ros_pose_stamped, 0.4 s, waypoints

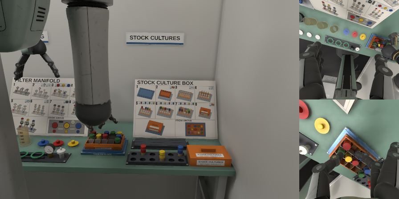R 450 -208 93, 1 0 -100, 53 -85 0, 27, tips 0 -23 146, 23 97 134, 0 21 147, -23 95 136. L 485 14 334, 0 0 -100, 0 -100 0, 126, tips 0 76 145, 23 -74 147, 0 -74 147, -23 -74 147. Base. Camera -487 -269 529, 93 -18 -32, -19 -98 1
right_pose: {position: {x: 0.4502, y: -0.2076, z: 0.0930}, orientation: {x: -0.961, y: -0.276, z: -0.003, w: 0.001}}
right_gripper: {position: 0.0265}
right_thumb: {thumb_x: 0.0000, thumb_y: -0.0228, thumb_z: 0.1455}
right_index: {index_x: 0.0230, index_y: 0.0970, index_z: 0.1341}
right_middle: {middle_x: 0.0000, middle_y: 0.0214, middle_z: 0.1470}
right_ring: {ring_x: -0.0230, ring_y: 0.0946, ring_z: 0.1360}
left_pose: {position: {x: 0.4854, y: 0.0139, z: 0.3336}, orientation: {x: -1.000, y: 0.000, z: 0.001, w: 0.000}}
left_gripper: {position: 0.1261}
left_thumb: {thumb_x: 0.0000, thumb_y: 0.0758, thumb_z: 0.1449}
left_index: {index_x: 0.0230, index_y: -0.0741, index_z: 0.1465}
left_middle: {middle_x: 0.0000, middle_y: -0.0741, middle_z: 0.1465}
left_ring: {ring_x: -0.0230, ring_y: -0.0741, ring_z: 0.1465}
base: {forward: 0.0000, left: 0.0000, turn_left: 0.000}

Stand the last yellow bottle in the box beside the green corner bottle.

right_pose: {position: {x: 0.3875, y: -0.2937, z: 0.0950}, orientation: {x: -0.999, y: -0.041, z: -0.004, w: -0.002}}
right_gripper: {position: 0.0258}
right_thumb: {thumb_x: 0.0000, thumb_y: -0.0228, thumb_z: 0.1454}
right_index: {index_x: 0.0230, index_y: 0.1022, index_z: 0.1293}
right_middle: {middle_x: 0.0000, middle_y: 0.0213, middle_z: 0.1470}
right_ring: {ring_x: -0.0230, ring_y: 0.1026, ring_z: 0.1294}
left_pose: {position: {x: 0.4851, y: 0.0136, z: 0.3338}, orientation: {x: -1.000, y: 0.000, z: 0.002, w: 0.000}}
